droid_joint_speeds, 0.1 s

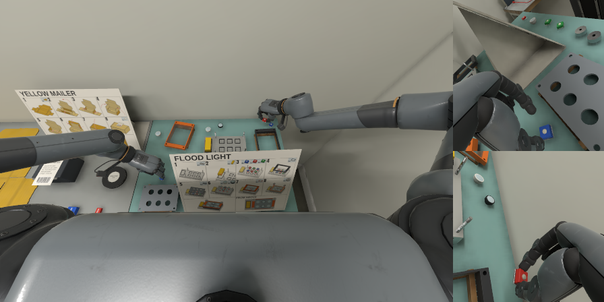R joints 74 68 -113 100 8 -10 70, 600 -188 116, 21 -10 -97, 67 74 7, 6, tips 16 30 124, 25 60 125, 6 45 66, -13 42 59. L joints 40 93 -80 118 124 -41 -93, 337 304 59, -1 0 -100, 14 99 0, 18, tips 17 -22 124, 26 -71 125, 6 -44 75, -13 -40 67. Torso joints 752. Base. Head 0 62. Camera 114 0 688, 47 0 -88, 0 -100 0

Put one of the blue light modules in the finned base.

[-0.01, 0.01, 0.01, 0.01, -0.01, 0.00, 0.00, 1.00, 0.000, 0.000, 0.000, 0.000, 0.000, 0.000, 0.000, 0.000, 0.000, 0.000, 0.000, 0.000, -0.14, -0.25, -0.04, -0.23, -0.07, 0.19, 0.02, 0.81, 0.000, 0.000, 0.000, 0.000, 0.000, 0.000, 0.000, 0.000, 0.000, 0.000, 0.000, 0.000, 0.001, 0.000, 0.000, 0.00, 0.00, 0.00]
